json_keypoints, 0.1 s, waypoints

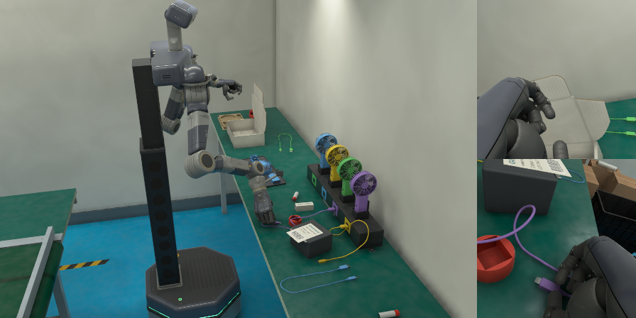R 344 -437 2, 31 -14 -94, -25 -97 6, 1, tips 18 35 106, 19 59 107, 7 43 74, -10 40 66, -21 39 60. L 351 349 305, 44 -16 -88, -86 -34 -37, 17, tips 17 -25 106, 17 -70 108, 6 -44 74, -10 -40 66, -22 -39 59. Base. Camera -78 -1961 1051, 16 89 -43, 98 -20 -4
{"right": {"points": [306.7, -420.2, 114.6, 346.1, -426.5, 1.0, 340.9, -446.6, 2.1], "thumb": [17.6, 35.1, 106.5], "index": [18.8, 58.5, 106.6], "middle": [6.6, 43.1, 74.2], "ring": [-9.7, 40.4, 65.9], "little": [-21.3, 39.0, 59.7]}, "left": {"points": [298.3, 368.5, 411.0, 335.4, 342.7, 298.3, 367.2, 355.5, 312.0], "thumb": [16.6, -24.6, 106.2], "index": [16.9, -69.6, 108.1], "middle": [6.4, -43.5, 74.2], "ring": [-10.3, -40.4, 66.0], "little": [-21.7, -39.5, 59.2]}, "base": [0.0, 0.0, 0.000]}

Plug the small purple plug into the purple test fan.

{"right": {"points": [305.0, -422.4, 108.8, 345.5, -428.5, -4.5, 340.0, -449.5, -3.3], "thumb": [17.6, 35.3, 106.4], "index": [18.6, 58.5, 107.7], "middle": [6.6, 43.4, 73.7], "ring": [-9.7, 40.2, 65.2], "little": [-20.6, 38.7, 59.9]}, "left": {"points": [298.1, 368.8, 410.8, 334.8, 343.1, 297.8, 367.7, 356.3, 312.0], "thumb": [15.4, -23.6, 107.2], "index": [16.8, -70.0, 108.2], "middle": [6.4, -43.5, 73.4], "ring": [-10.3, -40.3, 65.3], "little": [-21.5, -39.5, 59.2]}, "base": [0.2, 0.0, 0.000]}
